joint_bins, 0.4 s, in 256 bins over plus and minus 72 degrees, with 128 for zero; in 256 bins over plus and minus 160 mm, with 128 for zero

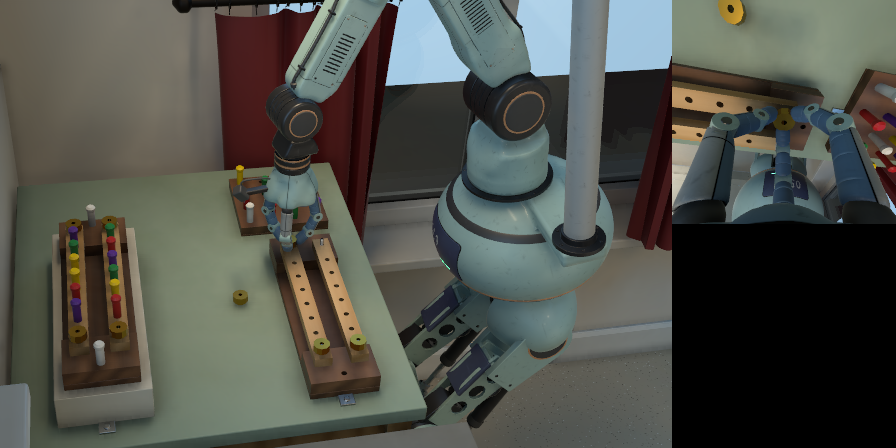R joints -10 17 126 -4 29 122, 358 64 70, 0 0 -100, -34 -94 0, 19, tips 0 -17 145, 15 9 146, -16 7 146. Torso joints 242. Base. Camera 659 1476 1155, -21 -78 -59, -97 22 5

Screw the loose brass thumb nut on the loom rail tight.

128 128 128 128 128 194 10 128 116 135 144 135 138 111 138 140 128 128 128 128
